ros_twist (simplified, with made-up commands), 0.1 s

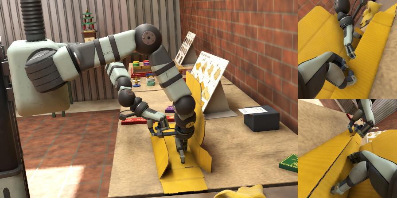R 482 -134 12, 2 3 -100, 27 96 3, 81, tips 12 -13 102, 18 89 104, 1 91 105, -11 90 102. L 454 -22 52, 23 -18 -96, -73 62 -29, 0, tips 16 -24 90, 17 -28 64, 5 -36 62, -9 -34 56. Base. Camera 57 -1273 537, 26 93 -25, 95 -29 -7

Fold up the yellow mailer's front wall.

right_twist: {linear: {x: 0.000, y: 0.000, z: 0.000}, angular: {x: 0.00, y: 0.00, z: 0.00}}
right_gripper: {position: 0.075}
right_thumb: {thumb_x: 0.010, thumb_y: -0.008, thumb_z: -0.002}
right_index: {index_x: 0.000, index_y: 0.000, index_z: 0.000}
right_middle: {middle_x: 0.000, middle_y: 0.000, middle_z: 0.000}
right_ring: {ring_x: 0.000, ring_y: 0.000, ring_z: 0.000}
left_twist: {linear: {x: 0.020, y: -0.008, z: -0.038}, angular: {x: 0.00, y: 0.00, z: 0.00}}
left_gripper: {position: 0.000}
left_thumb: {thumb_x: 0.000, thumb_y: 0.000, thumb_z: 0.000}
left_index: {index_x: 0.000, index_y: 0.000, index_z: 0.000}
left_middle: {middle_x: 0.000, middle_y: 0.000, middle_z: 0.000}
left_ring: {ring_x: 0.000, ring_y: 0.000, ring_z: 0.000}
cmd_vel: {linear: {x: 0.000, y: 0.000}, angular: {z: 0.00}}
